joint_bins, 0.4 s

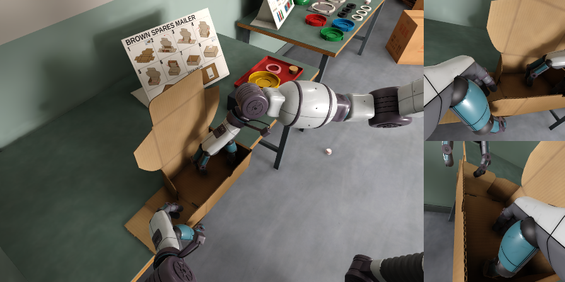R joints 40 24 -43 98 46 -66 -16, 627 15 803, 0 0 -100, 53 85 0, 70, tips 22 13 153, 30 103 154, 5 103 154. L joints 7 40 -8 107 71 -45 18, 566 232 829, -2 -71 -70, -100 2 0, 60, tips 22 -18 153, 30 -98 154, 6 -98 155. Torso joints 540. Base. Camera 296 481 1540, 41 -54 -74, -80 -60 0

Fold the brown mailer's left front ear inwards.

128 128 128 128 128 128 128 150 127 128 128 129 128 128 129 128 128 138 126 124 121 128 126 128 129 128 128 128 128 128 128 128 128 128 128 128 128 128
